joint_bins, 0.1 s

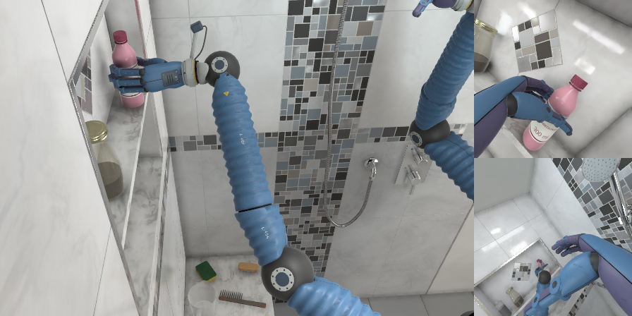R joints 98 19 -13 98 54 -87 98, 600 -125 1903, 30 95 -7, 94 -29 18, 116, tips 15 -27 139, 23 111 142, 6 111 142, -11 112 137. L joints 101 8 -43 46 -14 -81 128, 1064 245 1725, 98 8 -17, 7 -100 -6, 58, tips 15 -7 145, 23 -79 142, 6 -80 142, -11 -79 137. Torso joints 479. Camera 244 771 2263, 50 -56 -67, -75 -66 -1

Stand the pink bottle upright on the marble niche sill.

128 128 128 128 128 128 128 255 128 128 128 128 128 128 128 128 128 128 128 128 128 128 128 133 128 123 127 96 128 128 128 128 128 128 128 128 128 128 128 128 128
